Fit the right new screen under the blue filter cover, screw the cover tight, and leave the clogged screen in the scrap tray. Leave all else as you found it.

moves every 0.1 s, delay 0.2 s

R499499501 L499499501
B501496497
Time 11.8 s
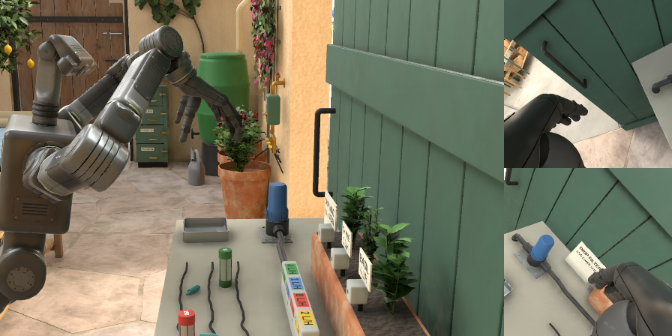C513 R478562593500600500595500532096t515488623i521606624m504606625r487607622l472604602e432559526 L463567690500600500406500467096t515512623i521394624m504394625r487393622l472396602e400541748

B504486490
R499499499 B509473479
B513461470
L503500493 B515452463
B516445459
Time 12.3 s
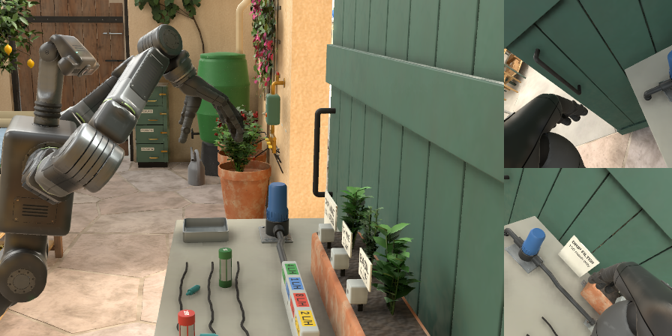C513 R480561583500600499596500528096t515488623i521606624m504606625r487607622l472604602e432559519 L469567681500600499404500471096t515512623i521394624m504394625r487393622l472396602e407541742

B516444458
B516446459
B514453463
B512462470
B509473479
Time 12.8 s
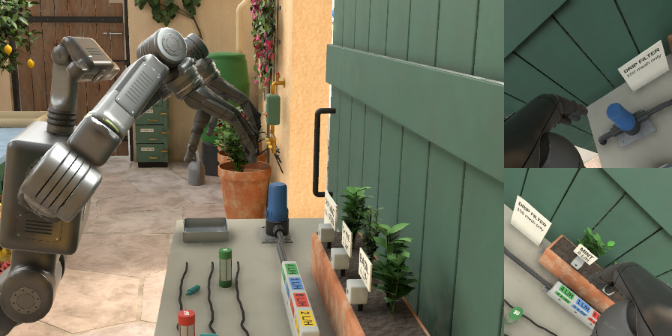C513 R487562538500600500599500514096t515488623i521606624m504606625r487607622l472604602e429559485 L491567637500600500401500486096t515512623i521394624m504394625r487393622l472396602e438541709

B504487490
hold
hold
hold
hold
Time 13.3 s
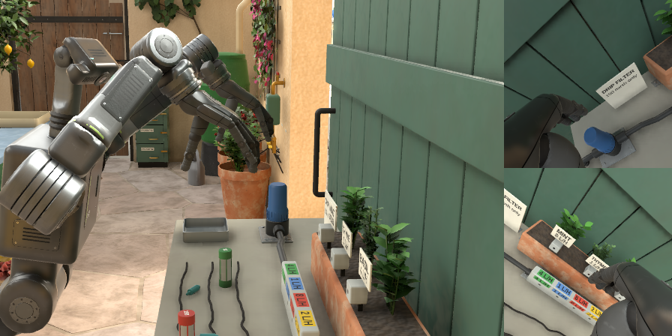C513 R487561524500600500600500509096t515488623i521606624m504606625r487607622l472604602e427559470 L496567623500600500400500491096t515512623i521394624m504394625r487393622l472396602e449542694

hold
hold
hold
hold
hold
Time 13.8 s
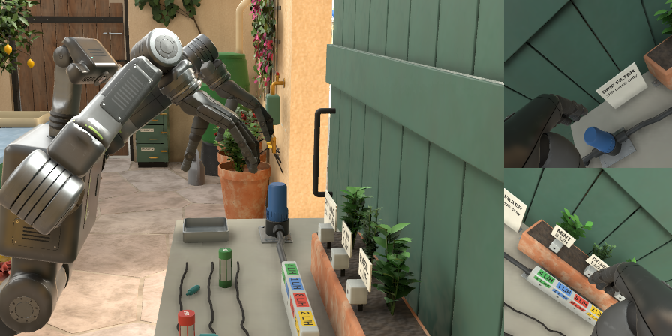C513 R488562524500600500600500509096t515488623i521606624m504606625r487607622l472604602e426560470 L497568622500600500400500491096t515512623i521394624m504394625r487393622l472396602e450541694

hold
L504503504500504500500t500499500i500501500m500501500r500501500l500501500
L510508509500510500500t500494501i500506501m500507500r500507500l500505503
L517514515500515500500t500491501i500508501m500512500r500512500l500508504
L521517519500518500500t500492501i500507501m500511500r500511500
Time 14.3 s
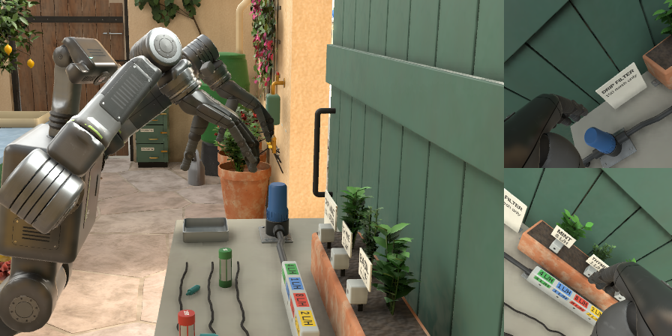C513 R488562524500600500600500509096t515488623i521606624m504606625r487607622l472604602e427559470 L498568623500600500400500495096t515511623i521396625m504395625r488394622l472397603e450542694

L523519520499520500500t500494500i500505500m500505500r500505500l501505503
L523519519499521499500t500495500i500505500m500503500r500503500l500501500
L523519518500520499500t500499500i500499500m500501500l500502501
L522518518500519499500t500490501i500504501m500504500r500501500
L519516516500517500500t500499500i500502500m500501500
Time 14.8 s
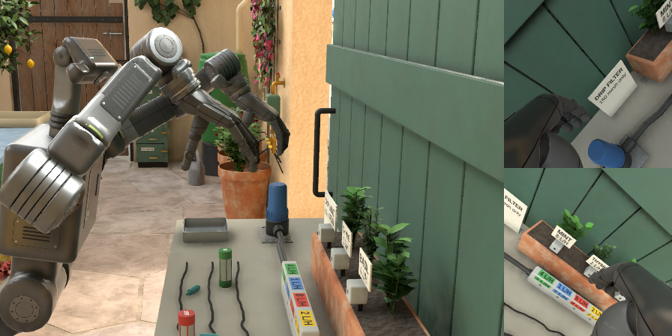C513 R488562524500600500600500509096t515488623i521606624m504606625r487607622l472604602e427559470 L508577632500600500404500527078t515500624i521406625m504407625r488407622l473406608e450554704

L515512513500514500500
L508506507500508499500m500499500
hold
Lt500501500
hold
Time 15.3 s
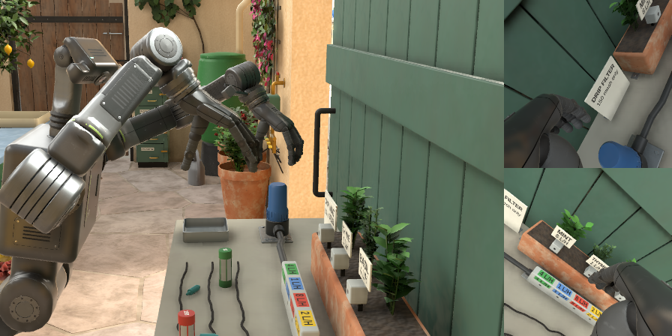C513 R488562524500600500600500509096t515488623i521606624m504606625r487607622l472604602e426560470 L516584638500600500412500547075t515498624i521408626m504408625r488407622l472406607e451564708

hold
hold
hold
L498498502e497496502
hold
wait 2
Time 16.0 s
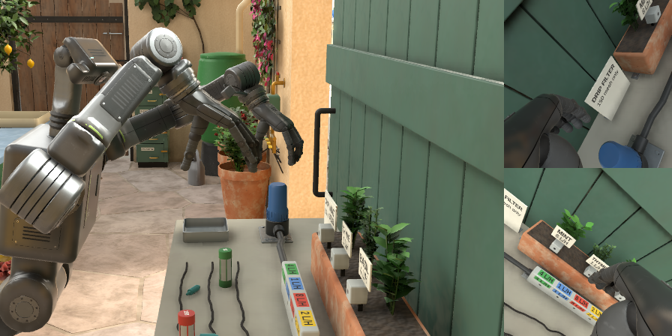C513 R488562524500600500600500509096t515488623i521606624m504606625r487607622l472604602e426560470 L516584638501600500412500547076t515499624i521408626m504408625r488407622l472406607e450563708

hold
L499507501500504501500t500495500i500504500m500505500r500505500l500505502
L500516501500509501500
L501527502500514500500t500495500i500504500m500505500r500505500l500505501
L501534502499517500500t500495500i500504500m500505500r500505500l500504500
L500539502499519500500t500495500i500504500
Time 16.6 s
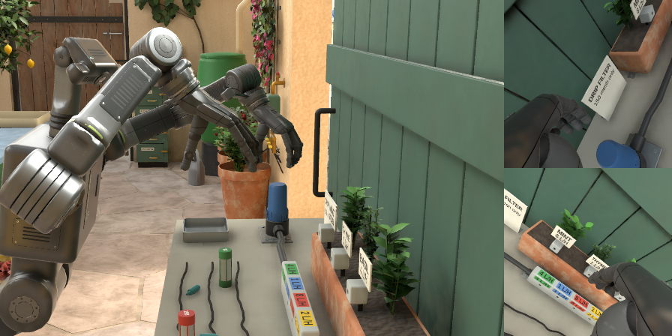C513 R488562524500600500600500509096t515488623i521606624m504606625r487607622l472604602e427560470 L516587638500600500415499552069t515495624i521411626m504412625r488411622l472410609e450565709

L501538502499519500500i500501500m500501500l500501500
L501532502500517500500t501483499i500508500m500505500
L501523501500513500500t500498500i500501500m500501500r500502500l500501500
L499512501500512500500t500492499i500506499m500504499e501507499
L499504501500513500500t499507500i500499500m500499500r500501500e503503497
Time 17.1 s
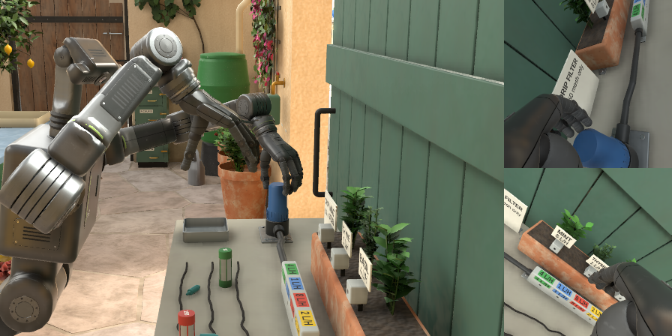C513 R488562524500600500600500509096t515488623i521606624m504606625r487607622l472604602e427560470 L517603639500600500432500574059t515489624i521415626m504416625r488416622l472414609e451577712

L499499501500520500500e505504494
L499500501500525500500
L500498501499523500500
L499499501499519500500
L499499501500521499500
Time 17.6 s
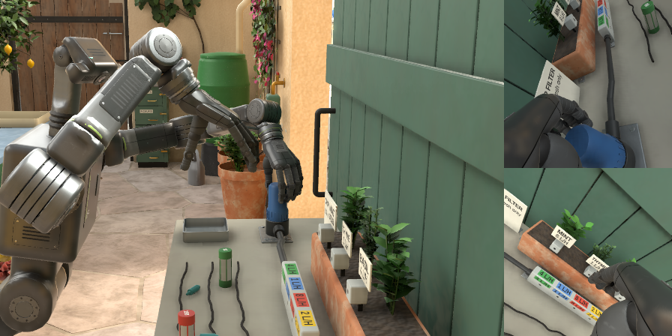C513 R488561524500600500600500509096t515488623i521606624m504606625r487607622l472604602e426559470 L517608639499600500459500591055t515488624i521418626m504418625r488417622l472415609e453580709

L498499501500525499500
L499499501500523500500
L499499501500517500500
L499499501500509500500
L499499501
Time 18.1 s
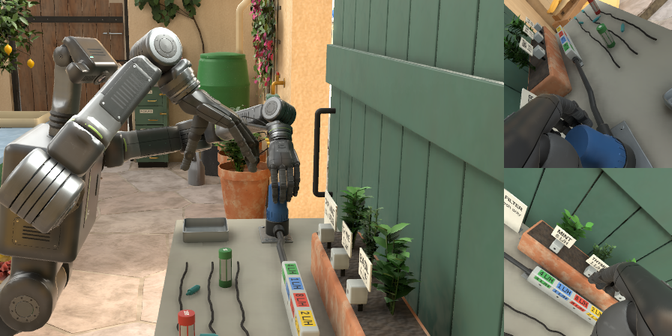C513 R488562524500600500600500509096t515488623i521606624m504606625r487607622l472604602e426559470 L517608639500600499496501600056t515489624i521418626m504418625r488417622l472415609e458582703

hold
Lt500497500i500503500m500503500r500503500l500503500
Lt500495500i500505500m500505500r500505500l500506500
Lt500495500i500505500m500505500r500505500
Lt500496500i500505500m500505500r500505500l500505500
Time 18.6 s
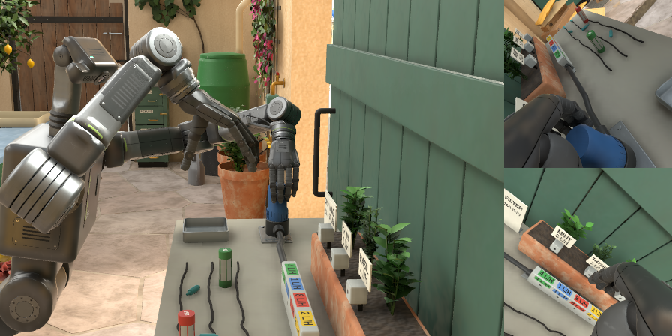C513 R488562524500600500600500509096t515488623i521606624m504606625r487607622l472604602e426559470 L517608639499600499504501600053t515487624i521420626m504419625r488419622l472417609e459582701

Lt500496500i500506500m500505500r500505500l500506500
Lt500496500i500501500m500501500r500505500l500506500
Lt501485498i500508499m500504499r500505500
Lt503468491i500517496m500508497
Lt505457484i499524493m500513496
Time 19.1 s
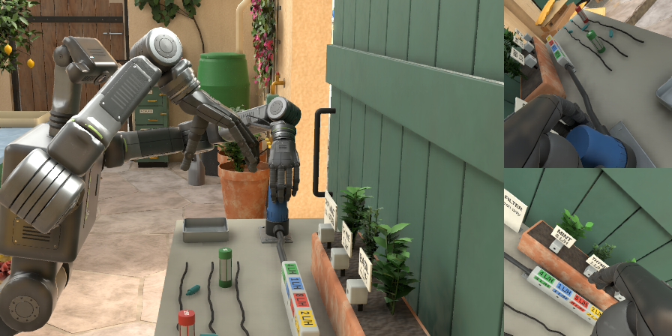C513 R488562524500600500600500509096t515488623i521606624m504606625r487607622l472604602e426559470 L517608639499600500504500600044t515483624i521424626m504424626r488427622l472426609e459582701

Li499524493
Lt504458483i499527492m501516496r500503500l501503500
hold
hold
hold
L498499500500496500500e498496504
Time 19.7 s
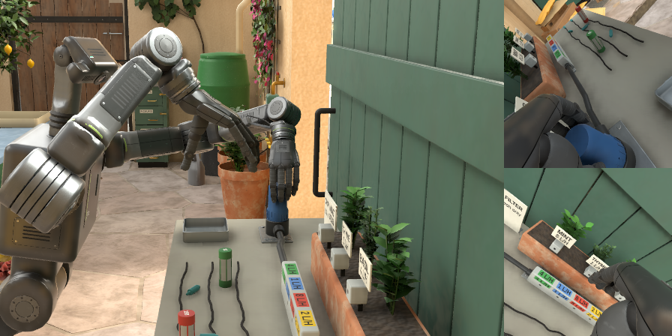C513 R488562524500600500600500509096t515488623i521606624m504606625r487607622l472604602e426559470 L517608639499600499503501600040t515480624i521425626m504424626r488432622l473429609e459582701

L498499500500490500500
L499499500500483500500
L499499500500477500500
L500499500500467500500
L501498500501458500500t511457483m499517495r500507498
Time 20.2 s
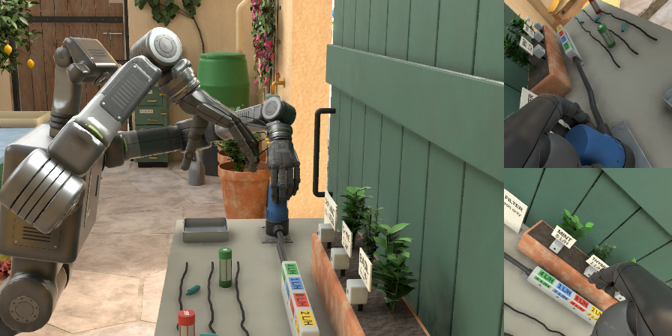C513 R488562524500600500600500509096t515488623i521606624m504606625r487607622l472604602e426560470 L517608639499600500488500599040t511480624i522426626m505424626r488432622l473430609e457582704

L502498501501451500500t514457483i497524493
L502498501500448499500e486481513
L501499501500447499500t511456482i498525492r500501500
L499499501500447500500i499526492m501515495r500496501
L499499500500446500500
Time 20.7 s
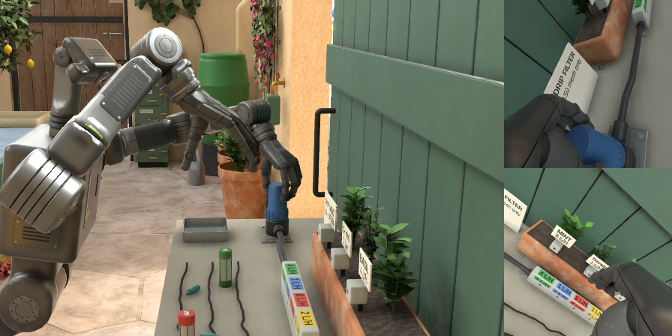C513 R488562524500600500600500509096t515488623i521606624m504606625r487607622l472604602e426560470 L517608638499600500430499571040t516480624i521426626m504425625r487436621l473430609e450577712

L500499500500443500500t503458483r500499500
L500499500500441500500r500504499
L500499501500440501500
L500499501500440501500e525484454
L500499501501440501500t502458483r500498501e519473451
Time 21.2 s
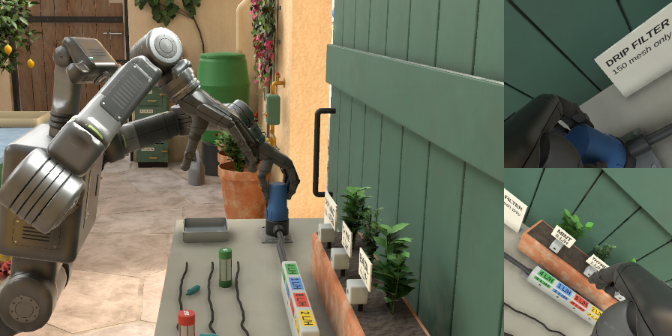C513 R488562524500600500600500509096t515488623i521606624m504606625r487607622l472604602e426559470 L518607638500600499403500476040t518480624i521425626m504425625r487435621l473430609e455569705

L499499502501439501500e513461446
L499499502501440500500r500497501e506458443
L498499503501440500500e502463442
L498499503500440500500e504479444
L498499503500443500500t502458483r500501499e506496453
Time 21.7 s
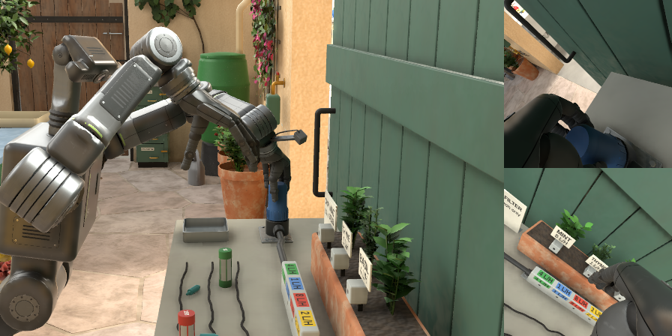C513 R488562524500600500600500509096t515488623i521606624m504606625r487607622l472604602e426559470 L518607638500600500470500405040t517480624i521425626m504425625r487433622l473430609e464554680

L498499503500447500500e506504459
L497499503500456500500t500475493i500515497m500508498e503501462
L497499502499467500500t500497500i500501500m500501500r500499501e501499469
L497499502499479500500t501500500i500499500m500499500r500498501l500499500e500499478
L498499501499490500500t501500500i499498500m500498500r500497501l500498500
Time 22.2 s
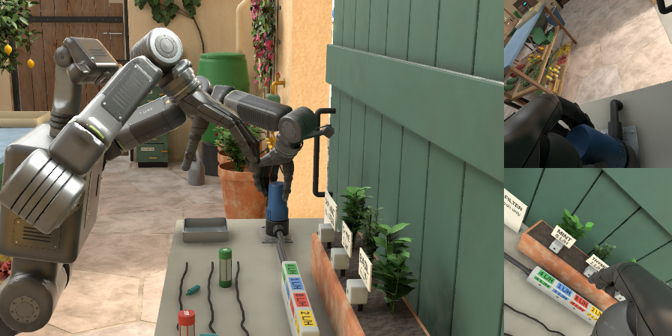C513 R488562524500600500600500509096t515488623i521606624m504606625r487607622l472604602e427559470 L519607639500600501554501416041t517481624i521425626m504425625r487434621l473430609e466550658

L499500501t500500499i499497500m500497500r500497500l500497500
Lt500500499i500497500m500497500r500496500l500496500
Lt499507500i500493500m500493500r500489500l500491500
Lt498508500m500493500r500487500l500488500
Lt498505500i500497500m500496500l500491500
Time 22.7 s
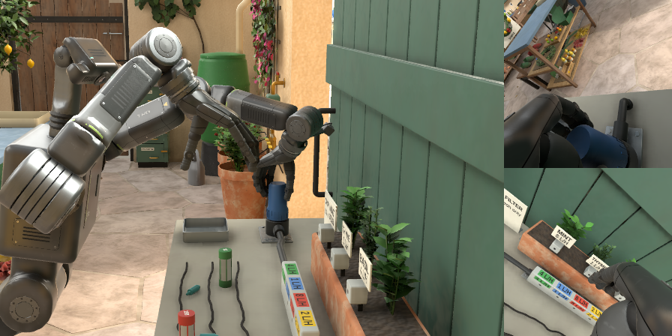C513 R488562524500600500600500509096t515488623i521606624m504606625r487607622l472604602e427559470 L518607639500600500565500424048t517485624i521421626m504422626r487429622l473426609e465549652

Lt499500500m500501500
L499499501500504500500m500502500
L499499501500511500500
L499499501500522500500t500499500e499495512
L499499500500533500500
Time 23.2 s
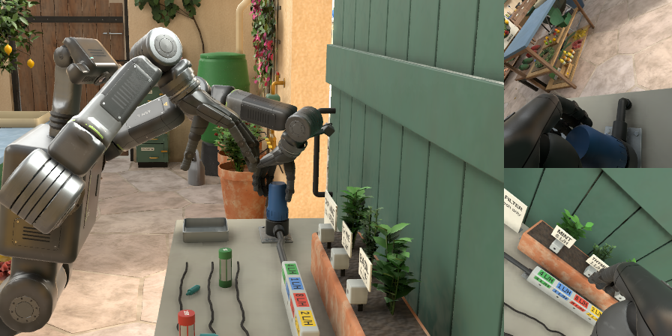C513 R488562524500600500600500509096t515488623i521606624m504606625r487607622l472604602e427559470 L518607639500600500562500422057t515490624i521417626m504418626r487417622l473415609e465549652

L499499500499544500500
L499499500499553500500
L499499500499557500500
L498499500500559499500e486491547
L498499500500560499500
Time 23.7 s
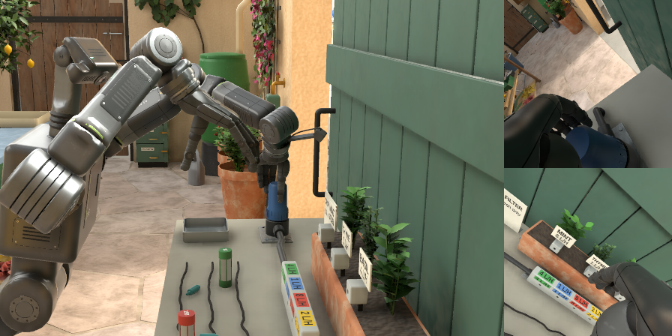C513 R488562524500600500600500509096t515488623i521606624m504606625r487607622l472604602e426559470 L519607639499600500498500400057t515489624i521417626m504418626r487417622l473415609e461542662

L498499500499560500500
L498498500499559500500e480503552
L497499500499560500500
L497499501500559499500
L498499502500557499500e483523546
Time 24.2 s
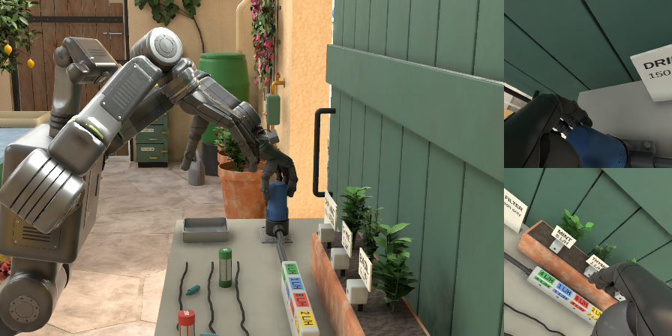C513 R488562524500600500600500509096t515488623i521606624m504606625r487607622l472604602e427559470 L518607638499600500413499450057t515489624i521417626m504418626r487417622l473415609e453540687

L499500502499555500500
L499500501499550500500
L499501502499548500500
L499500502499547500500e506542516
L499499502499548500500e514552508
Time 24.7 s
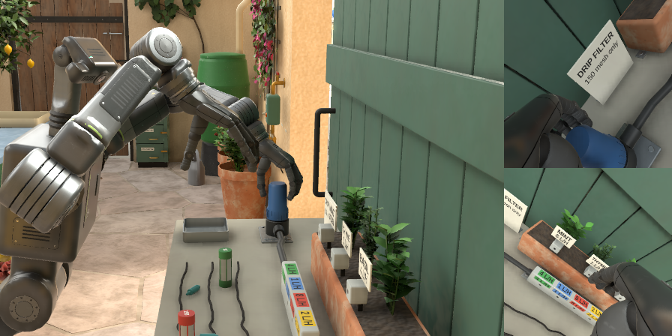C513 R488562524500600500600500509096t515488623i521606624m504606625r487607622l472604602e426559470 L518607638500600500408500540057t515489624i521417626m504418626r487417622l473415609e445551708

L499500502500549500500e520554498
L499499503500552500500
L498500502500555500500t500497500i500502499m500503499r500503500l500503500
L499498501499554500500t500495500i500504499m500505499r500505500l500505500
L499499500499548499500t500495500i500505500m500505500r500505500
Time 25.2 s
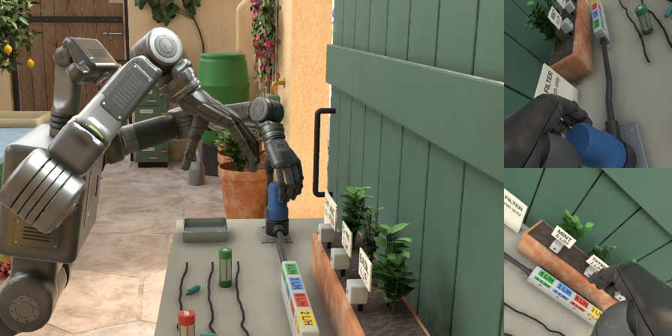C513 R488562524500600500600500509096t515488623i521606624m504606625r487607622l472604602e427560470 L518607639499600500468500595057t515489624i521417626m504418626r487417622l473415609e452573710

L499499500500538499500t499495500i500505500m500504500r500505500l500505500
L499499501500525499500t499496500i500505500m500504500r500506500l500505500
L499499501500506500500t500496500i500505500m500505500r500506500l500505500
L499499501500489500500t500501500i500499500m500499500l500504500
L499499501501472500500t500490499i500504500m500502500e485497524
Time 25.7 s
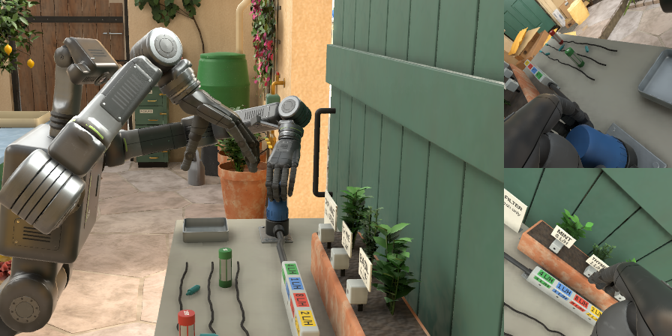C513 R488562524500600500600500509096t515488623i521606624m504606625r487607622l472604602e426560470 L518607639500600499532501595044t515483624i521424625m504424625r487426622l473424609e463577695

L499499501501460500500t502478496i500509499m500504499
L499498501500451500500t502472493i500515497m500508498
L499498500500446500500m500509498e473486531
L499498499500446500500t502473492i499518496m500512497r500503500l500503500e475477524
L499498499500449500500
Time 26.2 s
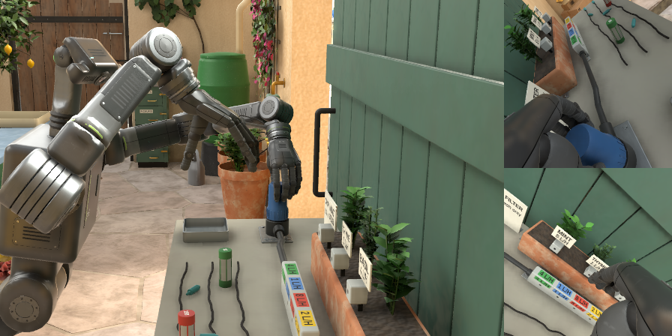C513 R488562524500600500600500509096t515488623i521606624m504606625r487607622l472604602e426560470 L518607639499600500474500597041t515480624i522424625m504424625r487429622l473427609e455576706

L500499500500450500500m501512497
L500498500500451500500t503473492e495475497
L500498500500451500500
L500499500500448500500
L500499500500445500500e515475470
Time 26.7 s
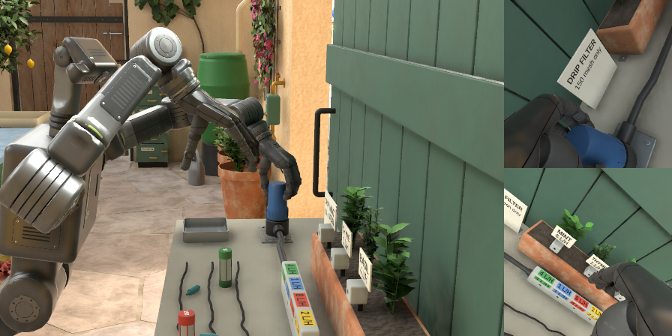C513 R488562524500600500600500509096t515488623i521606624m504606625r487607622l472604602e426560470 L518607639499600500410499543040t515480624i521425625m504424625r487431622l472429609e447565712

L500499500500441500500
L501499501500440500500e522477453
L501499501500439500500e522480447
L500498501500439500500
L500499502500439501500e519490444
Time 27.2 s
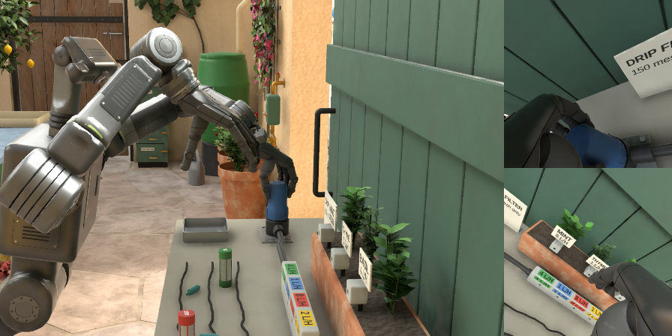C513 R488562524500600500600500509096t515488623i521606624m504606625r487607622l472604602e426559470 L518607638499600500408499460040t515480624i521425625m504425625r487432622l472430609e455553697

L500499502500439501500e515492445
L499499502500439501500e513496446
L499499502500440500500e513506452
L499499502500444501500e510508456
L499500502500450501500t503475494i499513497m500509498e505505459
